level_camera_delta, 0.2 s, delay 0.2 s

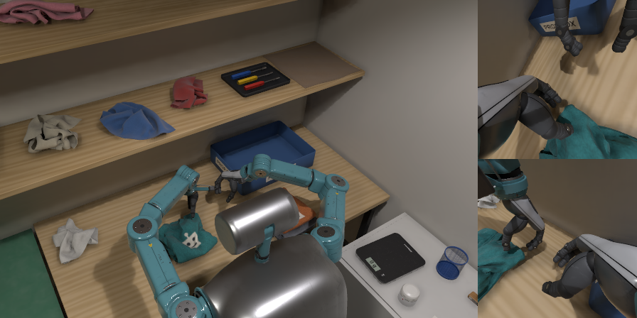R -13 1204 1188, -28 92 -26, -67 0 74, 45, tips 15 17 124, 21 77 125, 4 77 125. L -130 1248 1146, 3 96 -28, 11 -29 -95, 48, tips 15 -15 125, 21 -79 125, 4 -79 125. Base. Camera 1311, 3 65 76, 100 -4 0

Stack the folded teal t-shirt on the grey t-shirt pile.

R487498504503508489503t500498500i500501500m500501500 L469473485506484498499t500501500i500499500m500500500
